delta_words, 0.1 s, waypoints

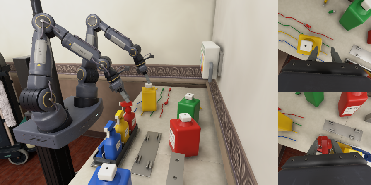R -80 358 861, 46 89 3, 11 -2 -99, 46. L 49 341 1121, 37 93 3, 8 0 -100, 43. Base. Camera 593, -2 35 94, 100 4 0

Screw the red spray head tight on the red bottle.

R up 7 near 1 tipnear 7 ccw 15 tipleft 2 L right 0 tipaway 0 B500500500
